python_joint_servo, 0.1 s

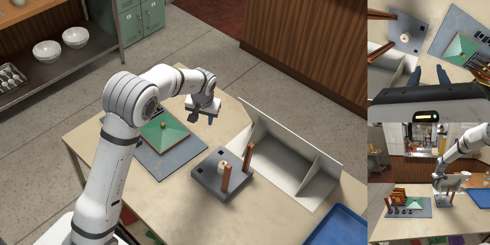R joints -4 28 100 4 40 -15, 641 55 244, 20 6 -98, -30 95 -1, 40. Torso joints 557. Base. Camera -85 -384 1207, 53 38 -76, 59 -81 1
arm.servo_j([-0.078, 0.495, 1.738, 0.062, 0.706, -0.270])
arm.gripper.move(0.040)
torso.move(0.557)
base.move(0.000, 0.000, 0.000)

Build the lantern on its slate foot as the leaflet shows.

arm.servo_j([-0.175, 0.483, 1.752, 0.088, 0.706, -0.345])
